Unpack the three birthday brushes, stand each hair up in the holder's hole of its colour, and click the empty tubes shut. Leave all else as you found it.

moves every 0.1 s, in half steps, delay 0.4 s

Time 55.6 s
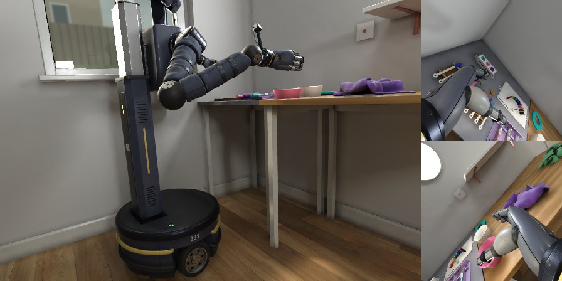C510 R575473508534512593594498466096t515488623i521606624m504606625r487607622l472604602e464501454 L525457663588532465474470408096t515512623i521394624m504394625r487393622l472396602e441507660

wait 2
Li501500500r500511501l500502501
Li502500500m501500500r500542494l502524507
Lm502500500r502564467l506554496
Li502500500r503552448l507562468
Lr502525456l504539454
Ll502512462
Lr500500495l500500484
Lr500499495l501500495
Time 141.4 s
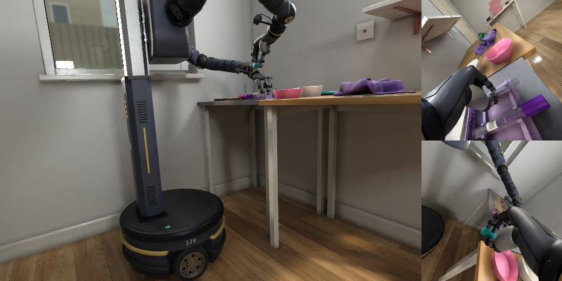C510 R550472520489595530467468589014t516531625i524561625m506560626r490543556l478542551e515412431 L575504591516596476445529579003t515466624i516442625m506455562r490458556l478458551e488447659

Lt500503500i500497500
Lt500504500i499496500
Lt500506500i499493500m500501505r500500503l500502504
Li499494500m500501504r500501503l500501503
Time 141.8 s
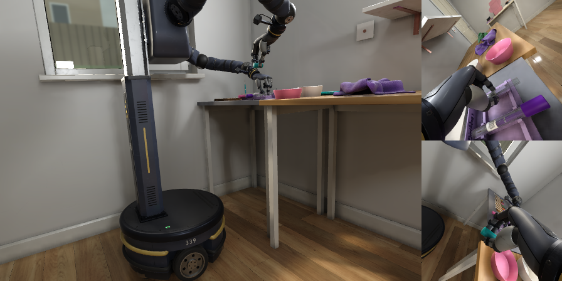C510 R550472520489595530467468589014t516531625i524561625m506560626r490543556l478542551e515412431 L575504591516596476445529579005t515468624i516441625m507455562r490458556l478458551e488447659

Lm500501508r500501507l501502506
Li500498500m500500505l501500503
Lm500500503l500500503
L500494500m500500502r500500502l500500502
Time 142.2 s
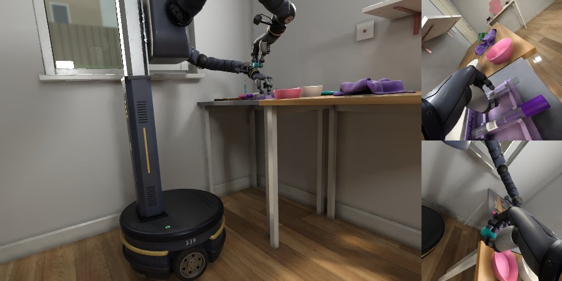C510 R550472520489595530467468589014t516531625i524561625m506560626r490543556l478542551e515412431 L575504591516596476445529579012t515473624i515435625m507456565r490458558l478459553e488447659

L500488500m500500502r500500502
L500476500r500500502e503478508
L498468501m500500502r500500502l501500501
L500470500m500500502
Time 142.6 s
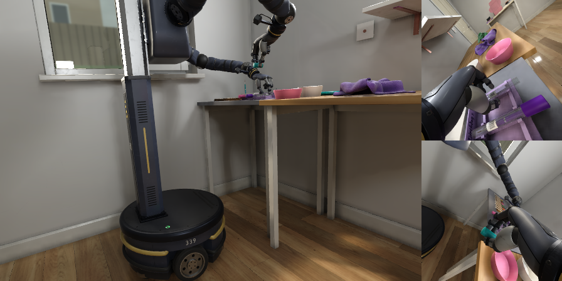C510 R550472520489595530467468589014t516531625i524561625m506560626r490543556l478542551e515412431 L575504591516596476445529578015t515474624i515432625m507456570r490459563l478460557e488446659

L500480500
L500488500l500501501
hold
hold
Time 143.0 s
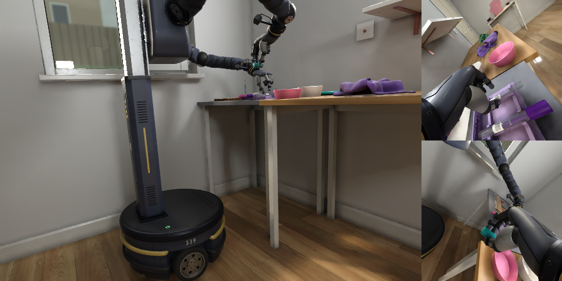C510 R550472520489595530467468589014t516531625i524561625m506560626r490543556l478542551e515412431 L575498591516596476445529578015t515475624i515432625m507457573r490460566l478460559e489443660

R500504512498498501500 Lt500496500i500504500
R500512526499496503500 Lt500495500i500505500
R501520545499494506500 Li500505500
R502528561496492508500 Li500503499
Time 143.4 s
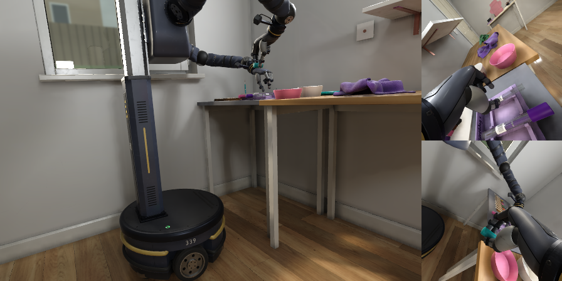C510 R550472520489595530467468589014t516531625i524561625m506560626r490543556l478542551e515412431 L575496591516596476445529579015t515475624i515432625m507457574r490460566l478461560e489441661

R502532573494488509500 Lt501494498i501507498m500500499r500500498l501499498
R503534577497488509500 L501500502t500499500i500502500m499500501r500501500l501500500
R503534577497488509500 L504500507t500496499i500504499m500500499r500500499l500500499
R502534575495490511500e554556567 L508502509502498499500t500494498i501506498m500500497r500500497l500500498
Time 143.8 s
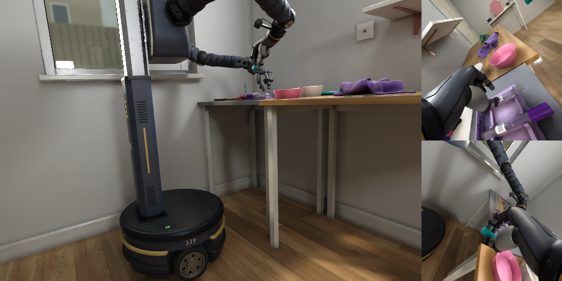C510 R550475527485595529465468588014t516531625i524561625m506560626r490543556l478542551e519418434 L575496591516596476445529579009t515470624i515436625m507457574r490460566l478461560e489441661

R502534575495490511500 L512502514t500502501i500498501m500500501r500500501l500500501
R502534575496488508500 L515502516501496497500t500503501l500500501
R503534577496488508500 L518504520501496497500m500500502r500500502
R503534577497490509500 L518504520501496497500
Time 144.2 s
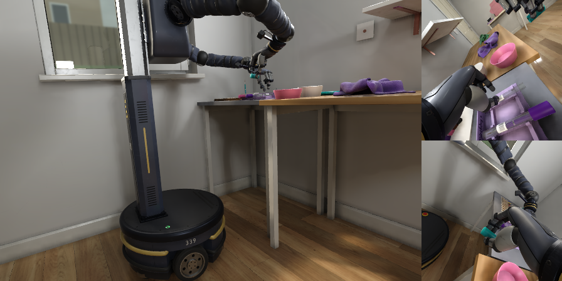C510 R550482541476594525460468586014t516531625i524561625m506560626r490543556l478542551e531434446 L576496592516596476445529579004t515467624i516440625m506457574r490460566l479461559e489441661

R501532574497490509500 L518502520
R502532568496490508500 L518502520502498496500
R507528555497492507500 L518502520502496496500
R509524539497492507500 L518502520
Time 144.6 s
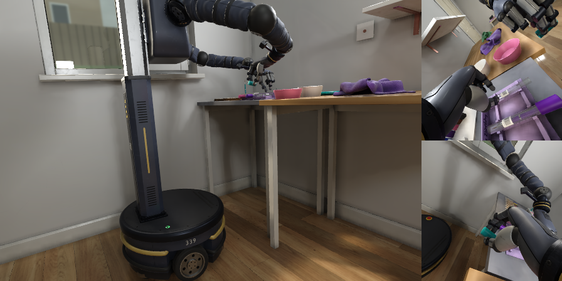C510 R551489557468593519455468583014t516531625i524561625m506560626r490543556l478542551e541445462 L579497595518596477444529577005t515468624i516438626m506457574r490460566l478461559e489442660

R514518524498494504500t501513496m500495498e512504544 L517502518502498499500
R517516515499496503500e510500534 L515502516503498498500
R517514511499496503500 L512502511
R514514510499496503500 L507500507502498499500
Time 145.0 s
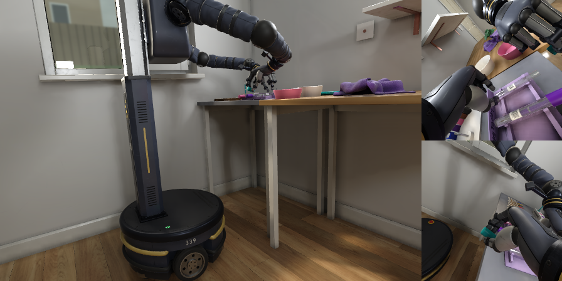C510 R551497573459590513451467581014t516531625i524561625m506560626r490543556l478542551e547452480 L583498600521595478442530576006t515468624i516438626m507457574r490460566l478461559e490443659

R510510508498498501500 L502500503
R506506506498498501500
L500500500
hold
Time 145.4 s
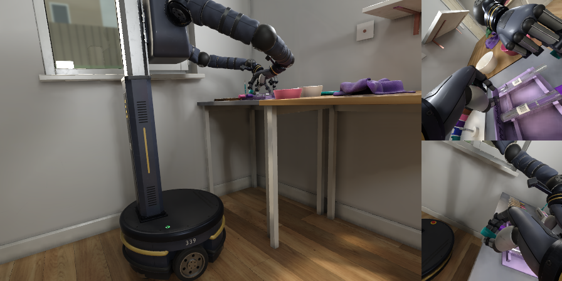C510 R555500576456589510449466579014t516531625i524561625m506560626r490543556l478542551e549453489 L586498603522595480442529576006t515468624i516438626m507457574r490460566l478461559e491444658

hold
R502502499500502500500 L499504498
R504504499500504500500 L499510498497500499500
R507504503 L501520497
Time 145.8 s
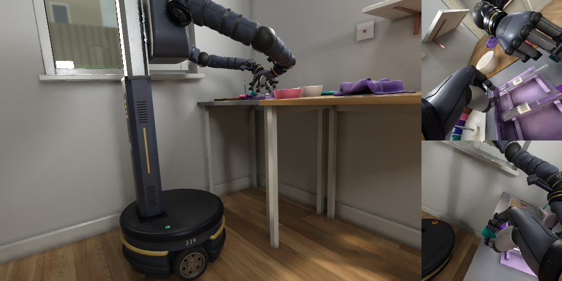C510 R556501577455589509448466579014t516531625i524561625m506560626r490543556l478542551e549454492 L587498604522596481441529576006t515468624i516438626m507457574r490460566l478461559e491444658

R509502506 L499526498500500500500
R510500508 L500524500e503506493
R509500506 L499520503
R506504506 L497512499
R504506502 L495504496
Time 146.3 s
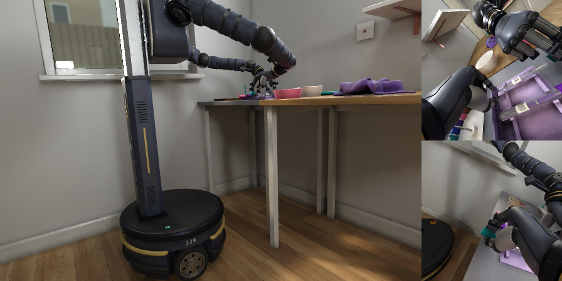C510 R557502577456589510450466580014t516531625i524561625m506560626r490543556l478542551e549454492 L587501603522595479441530575006t515468624i516438626m507457574r490460566l478461559e491446657

R500506500503500493500 L496500498
R497506499507500488500
R498504497511500483500 L499500498
R498504497513500480500
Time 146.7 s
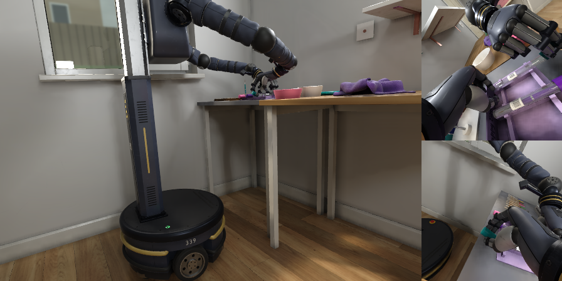C510 R559502579456589510450466579014t516531625i524561625m506560626r490543556l478542551e550454495 L587505603522595480441530575006t515468624i516438626m507457574r490460566l478461559e491447656

R498502497516500477500
R497502499516500477500
R500502500515500478500
R501500502514500481500
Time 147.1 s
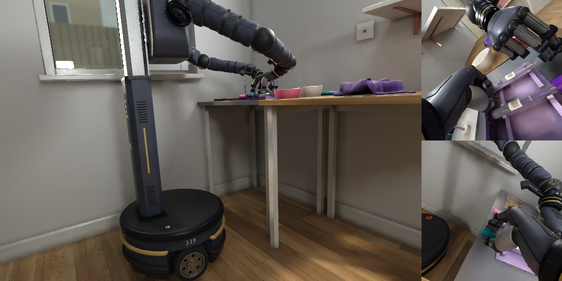C510 R559503579461591513448466578014t516531625i524561625m506560626r490543556l478542551e549455492 L586505603522595480442530575006t515468624i516438626m507457574r490460566l478461559e491447656

R503500501e498496487
R501500502502500496500
hold
R500500500
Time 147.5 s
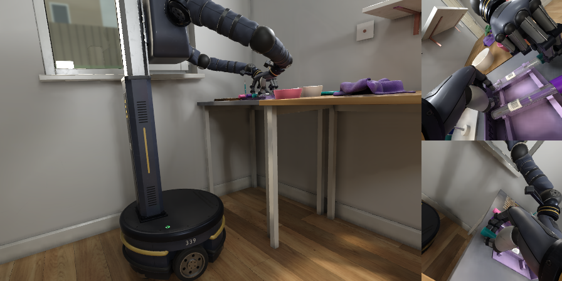C510 R559504579478594524441467574014t516531625i524561625m506560626r490543556l478542551e547456485 L586505603522595480442530575006t515468624i516438626m507457574r490460566l478461559e491447656

Rt500509497i499495499m500495498
Rt500503499i500498499m500498499
Rt500499500i500501500m500501500
Rt500498500i500502500m500502500 Li499500499
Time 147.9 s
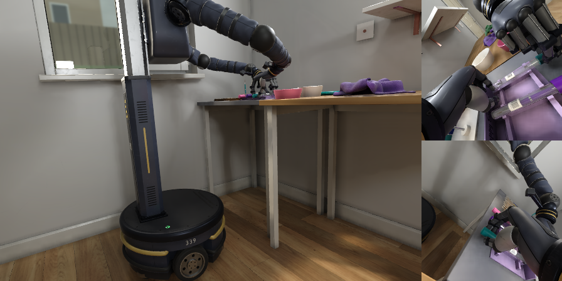C510 R559504579483595528440468573014t516531625i524561625m507560626r490543556l478542551e546455483 L586505603522595480441530575006t515468624i516438626m507457574r490460566l478461559e491447656

Rt500497500i500504500m500504500
Rt500496500i500504500m500504500
Rt500493500i500508500m500509500r500498504l500499504
Rr500499503l500499503
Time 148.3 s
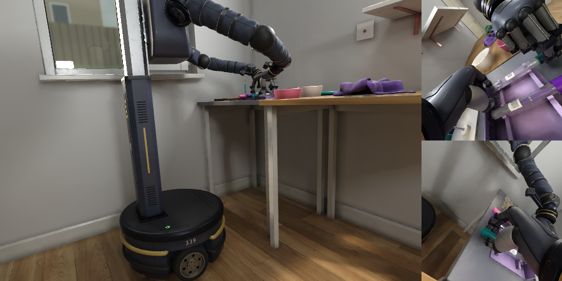C510 R559504579483595528440468573016t516530625i524562625m507561626r490543556l478542551e546455483 L586505603522595480441530575006t515468624i516438626m507457574r490460566l478461559e491447656

Rt499497500r500498507l501498506
Rr500499504l501499503
hold
R491500494502502499500m499500499r500500502l500500502 L500498500500504500500
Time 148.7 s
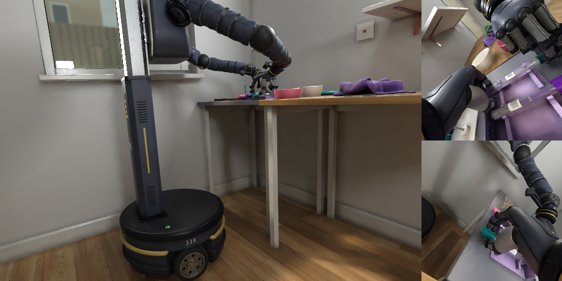C510 R560504579483595528440468573026t516526625i524567625m507566626r490542556l478541551e546455483 L586505603522595480442530575006t515468624i515438625m507457574r490460566l478461559e491447656

R482498488r500500502 L501498502500506500500
R473498482504502499500r500500502 L500500500500508500500
R469498478506504498500r500500502l500500502 L500500500500508500500
R469498482508506497500r500500502 L500500500500508500500
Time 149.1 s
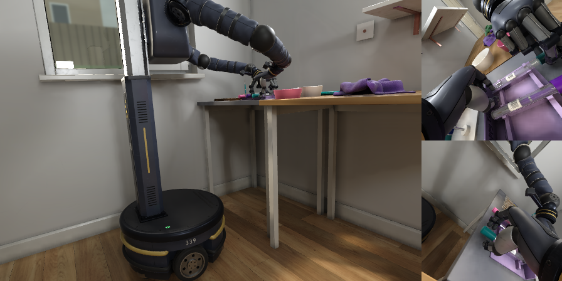C510 R560504579483595528440468573034t515522625i524571625m507571626r490540562l478540556e546455483 L586505603522595480442530575006t515468624i515438625m507457574r490460566l478461559e491447656

R470496491511510495500l501500501 L501500502500508500500
R474496505516514492500 L501500502500508500500
R481496515519516490500 L501498502500508500500
R488494518518514491500 L502500499500510500500
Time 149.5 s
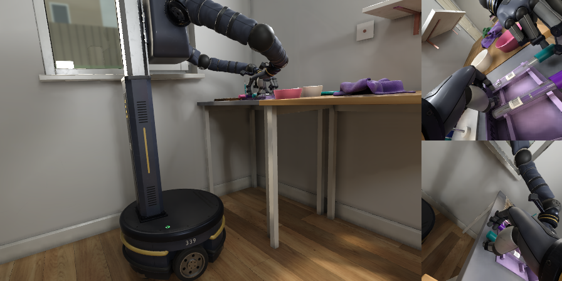C510 R554504576484594531441466573034t515523625i524571625m506571625r490540565l478539558e543455477 L586505603521595479446530578006t515468624i515438625m507457574r490460566l478461559e491448654

R493496514514512493500 L501500502500508500500
R504498514 L500500500500504500500
R514498515 L498500497
R524496515 L492504491
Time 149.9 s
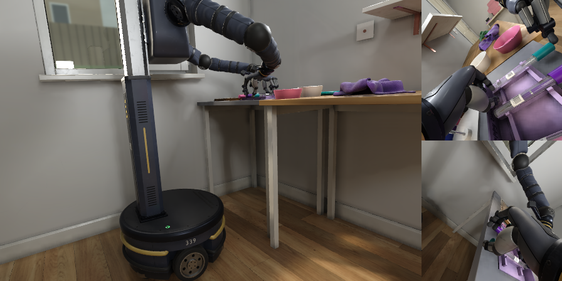C510 R549503577493590542446461575034t515523625i524571625m506571625r490540566l479539559e538457469 L586505603520595477450530582006t515468624i515438625m507457574r490460566l478461559e493448652

R532496515502500499500 L484508487i500500501
R534496516e515498523 L481508482
R537496516t488498500 L478512478
R533496514t483497500 L478514478
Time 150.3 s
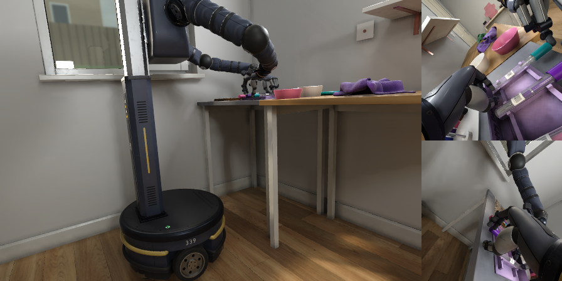C510 R550502580498588548448458575034t516523625i524571625m506571625r490540566l479539559e537459468 L586505603519595477454530583006t515468624i515438625m507457574r490460566l478461559e494449651

R527496511t479496501 L479514475
Rt471496500 Li501504499
Rt468496500
Rt465496500 Li501505498
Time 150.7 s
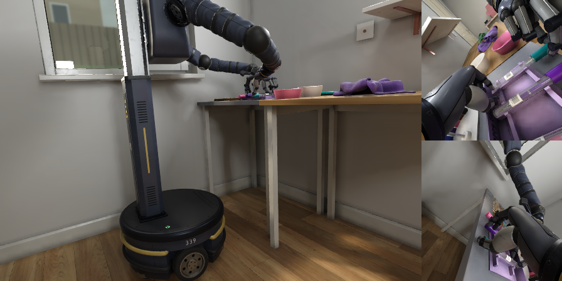C510 R554502582497588548449458575032t534525623i524571625m506571625r490540566l479539559e539459472 L585505603521595477452530582007t515468624i515436626m507457574r490460566l478461559e492449653

Rt463496500 L480514477
R520498506t462496499 L481512479
R506500498t461496499 L488508486i501505499
R490502492t461495498 L498504494i501506499
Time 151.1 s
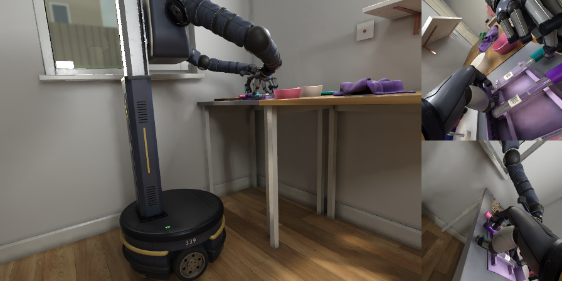C510 R555502583496588547450458575032t536524622i524571625m506571625r490540566l479539559e539459473 L585505602521595477451530582007t515468624i515435626m507457574r490460566l478461559e492449653

R485500488t466495498 L499504496501502502500
R485500488t470497496 L498504497501492502500
R478498485 L499502498500484500500e490492518
R472498483t483501497 L500500500500480500500
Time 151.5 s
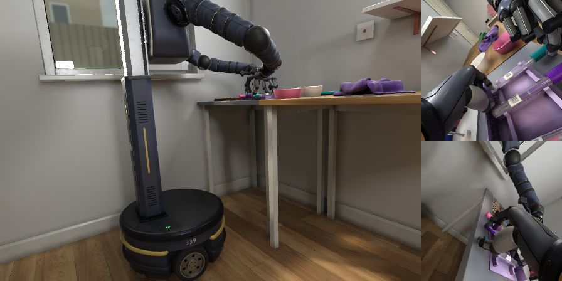C510 R554502582496588547450458575033t532523623i524571625m506571625r490540566l479539559e539459471 L585505603521595477451530582007t515468624i515436625m507457574r490460566l478461559e492449653

R477494487t492501498 L500496500500482500500
R485488491t501502500 L501488502500488500500i500500501
R493472497t516502503 L501472502i500498501
R500458500t519502503 L501462502i500497500
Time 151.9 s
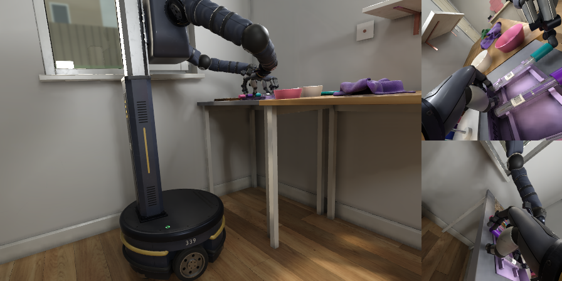C510 R549502578498588548449458575037t502519623i524571625m506571625r490540566l479539559e536458466 L587505603522595478446530579005t515468624i516440625m507457574r490460566l478461559e492448654

R503456501t516502502 L500460500i500497500
R503466501 L500470500
R501480502t503501500 L500482500
hold
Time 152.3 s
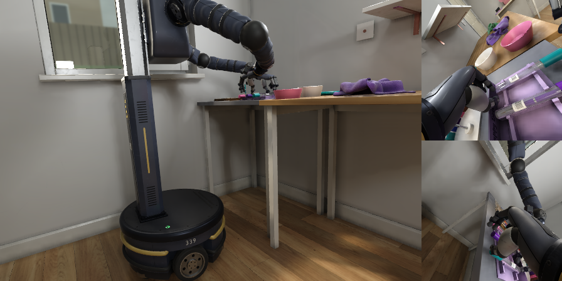C510 R545500576499587549449458575036t495520621i524571625m506571625r490540566l479539559e535456463 L587503604523595480439530573005t515468624i516441625m507457574r490460566l478461559e490445657

Rt501500500
hold
hold
Le497514495
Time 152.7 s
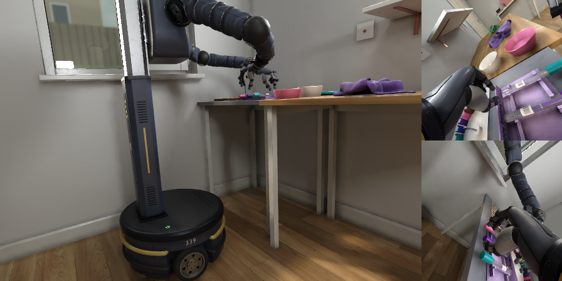C510 R546492577498587548448458574034t514522624i524571625m506571625r490540566l479539559e537454463 L587496604523595481439530573006t515468624i516438625m507457574r490460566l478461559e491442659

Le491534489
L500500500e487546484
Le490548481
Le489546476
Le491546472
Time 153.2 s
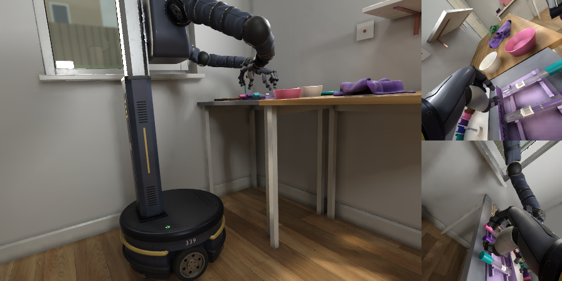C510 R546492577498587549448458574034t515522624i524571625m506571625r490540566l479539559e537453463 L587495604523595480439530573006t515468624i516438625m507457574r490460566l478461559e490443659

Le492544469
Le493544464
Le494542461
Le496540457
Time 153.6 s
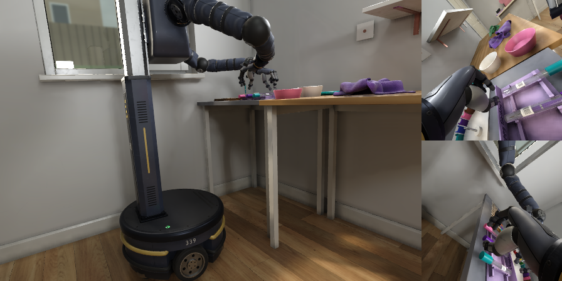C510 R546492577498587549448458574034t515522624i524571625m506571625r490540566l479539559e537453463 L587495604523595480439530573006t515468624i516438625m507457574r490460566l478461559e488452655

Le498536453
Le500532450
Le501528447
Le502524448
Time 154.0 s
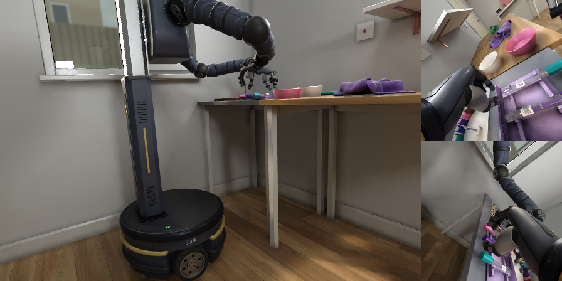C510 R546492577498587549448458574034t515522624i524571625m506571625r490540566l479539559e537453463 L587495604523595480439530573006t515468624i516438625m507457574r490460566l478461559e486462648

hold
L500500500
hold
hold
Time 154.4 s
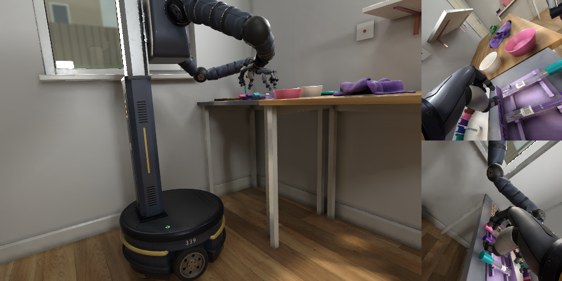C510 R546492577499587549448458574034t515522624i524571625m506571625r490540566l479539559e537453463 L587495604523595480439530573006t515468624i516438625m507457574r490460566l478461559e486469637

hold
Lt500501500i499499500
Lt499507502i500491502m499499504
Lt500518503i501479503m498495525
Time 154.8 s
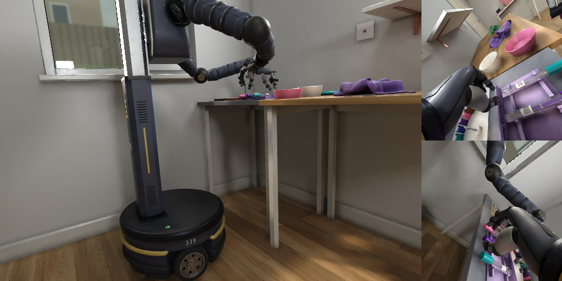C510 R546492577498587549448458574034t515522624i524571625m506571625r490540566l479539559e537453463 L587496604523595480439530573006t515468624i516438625m507457574r490460566l478461559e486471633

Lt500532501i505467501m498471545
Lt501534498i504468498m501449544
Li503478496m503444526
Lt500515496i503490497m500463507
Lt500507498i503494498m500482500
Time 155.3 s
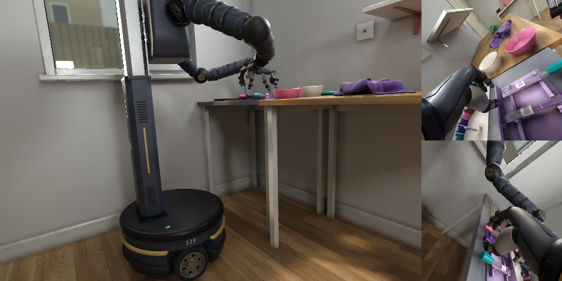C510 R546492577498587549448458574034t515522624i524571625m506571625r490540566l479539559e537453463 L587495604523595481439530573025t515480627i517424628m504456589r490460566l478461559e486471633

hold
hold
hold
Li501497499
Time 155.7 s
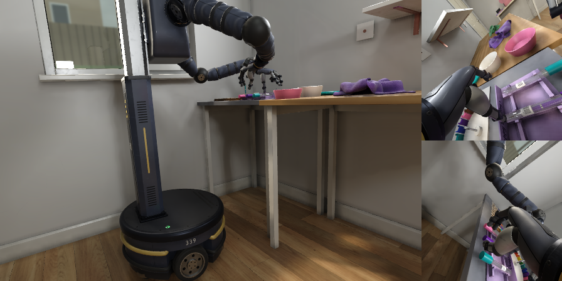C510 R546492577498587549448458574034t515522624i524571625m506571625r490540566l479539559e537453463 L587495604523595481439530573096t515510624i522399626m507398626r490460566l478461559e486471633

Rt500498500i500502500m500502500 Lt500495501i501501500m500502500
R500500507498500501500t500493500i500507500m500507500 L493498504t500485501i501509500m500510500
R499498517495498503500e517496518 L485496510t500484501i500511500m500512500
R499496532493496504500 L475494516499502503500t500487500m500512500e482502527
R497496543492496505500 L467492522499504503500t499487500i500509499m500512500e478498543
R497496547489496505500 L462490525498506501500t500486500i500512500m500512500e473496549
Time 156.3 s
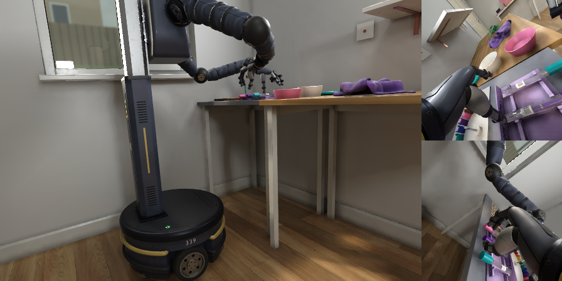C510 R546492577498587549448458574034t515522624i524571625m506571625r490540566l479539559e537453463 L587495604523595481439530573096t515512623i523396625m506394625r490460566l478461559e486471633

R499496549489496505500 L462490525498506501500t500493500i500513500m500512500e471496550
R499498549490496507500 L460492524498504504500t500495500i500511500m500512500e473498542
R497504547490496507500 L460498524498504504500t500497500i500505500m500505500
R499510546490496507500 L460506524498506501500i500503500m500505500
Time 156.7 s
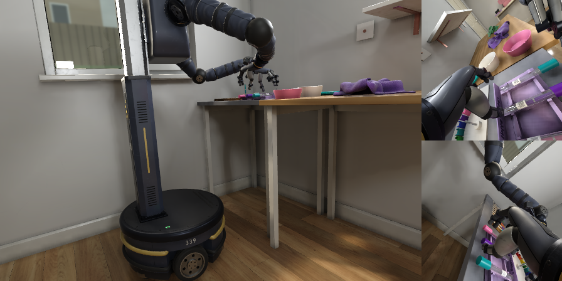C510 R546491583495589545448459575047t515516624i524578625m506578625r490540566l479539559e541453469 L582494607522596480440529574070t515493624i524409625m506409625r490460566l478461559e483471639

R497514547490496507500 L462510525498506501500t500501500m500501500
R499518549490496507500 L462512525498504504500t501487498i499508499m500508498r500500499l501500499
R499518549492496505500 L462514525498504504500t500498500i500501500m500501500r500499500l501500500
R498516540493496504500 L468510521499504503500r500500501
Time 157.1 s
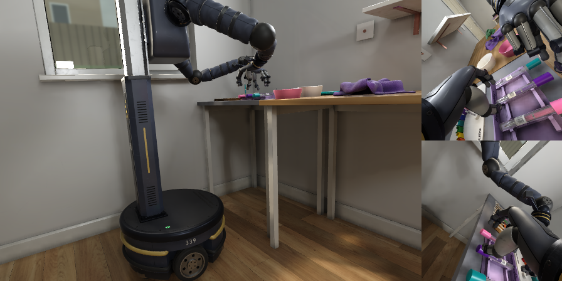C510 R545491592490592538447463577048t515515624i524578625m506578625r490540566l479539559e546454482 L575493611520596479441529576048t515485624i524423625m506422625r490460566l478461559e476471648

R498512530492496503500 L474508515t499505501r500500501
R501506516 L484504508500502500500
Li500499500
R500500500
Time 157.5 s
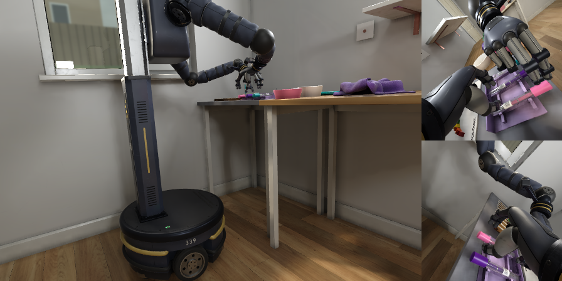C510 R545495602484594530447466577048t515515624i524578625m506578625r490540566l479539559e549456495 L566495616518596477444529577036t516478624i523428625m506427624r490460566l479461559e469473651

hold
hold
Le504506488
Le506516472
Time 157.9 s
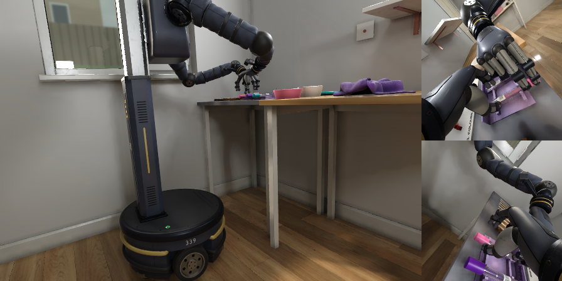C510 R544497607482595526446468578048t515515624i524578625m506578625r490540566l479539559e549456502 L561496619517596476445529578041t515481625i524425625m506425625r490460566l479461559e466474653

Le508520461
Le509518463
hold
hold
